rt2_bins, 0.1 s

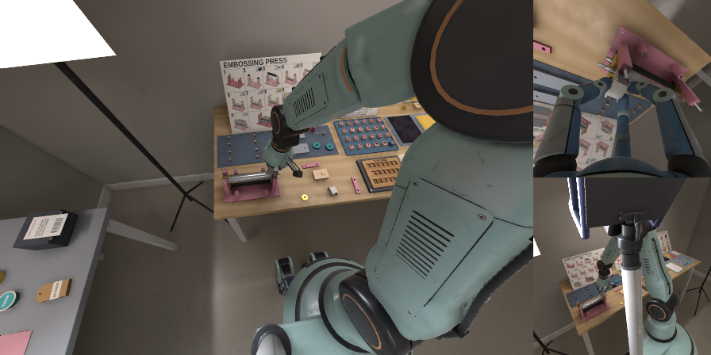R 373 132 136, 12 12 -99, 2 99 12, 20, tips 0 -24 148, 12 9 147, -12 9 148. Base. Camera 37 201 694, 47 -7 -88, -14 -99 0

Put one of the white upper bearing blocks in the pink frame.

0 129 128 127 121 131 129 245 128 128 128 128 128 128 128 128 128 128 128 128
